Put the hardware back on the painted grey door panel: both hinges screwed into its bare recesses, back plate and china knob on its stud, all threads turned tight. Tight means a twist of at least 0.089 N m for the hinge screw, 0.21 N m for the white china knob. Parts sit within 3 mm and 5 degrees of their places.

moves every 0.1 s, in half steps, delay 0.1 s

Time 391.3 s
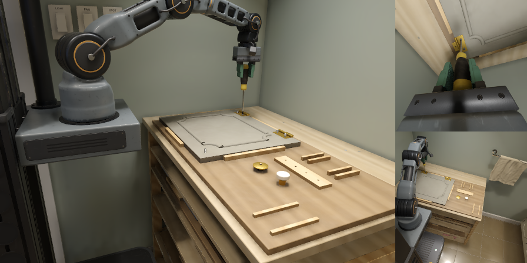C519 R548540535500600500402500482032e481480484

hold
R500488500500496500500
R502476497500486500500
R507470485500466500500
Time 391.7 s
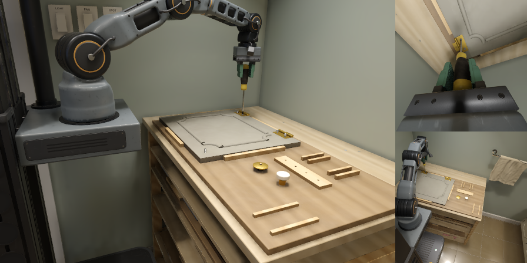C519 R548539535500600500402500482032e481479484

R511476474500444500500
R517486461500420500500
R520496451502402501500
R522500445502394501500
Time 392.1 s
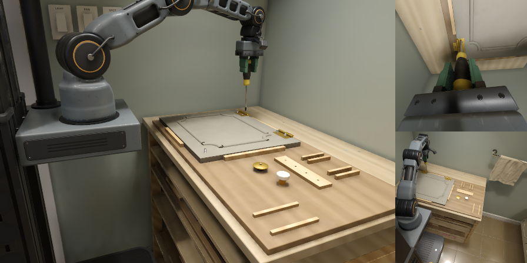C519 R551535528500600500422501437032e482476479

R522500445500390500500
R522500448500390500500
R522500448499392502500
R524500446499390502500
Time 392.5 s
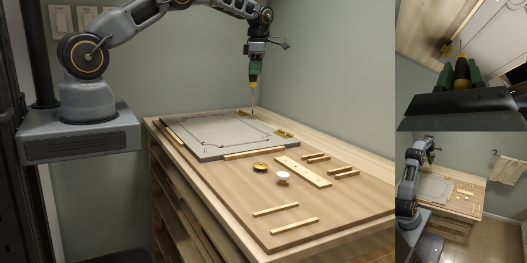C519 R556535516500600501493501400032e484473474

R522500445500390500500
R522500445502390501500
R524500446502390501500
R522500448500390500500
